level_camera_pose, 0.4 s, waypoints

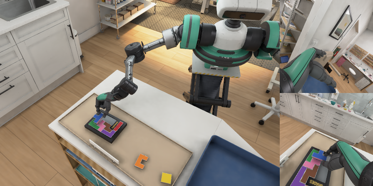R -180 777 620, -20 94 -28, -83 -1 55, 5, tips 15 33 125, 15 63 126, 7 44 67, -10 42 59, -22 41 54. L 512 407 483, -78 27 -57, -55 14 82, 96, tips 15 12 123, 21 -106 124, 4 -106 125, -13 -107 122, -28 -104 102. Base. Camera 836, 0 71 70, 100 0 0
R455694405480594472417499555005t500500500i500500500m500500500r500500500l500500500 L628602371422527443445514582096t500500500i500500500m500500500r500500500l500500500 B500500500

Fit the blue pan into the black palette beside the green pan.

R454696406480594472417499556000t500506499i501493498r501500501
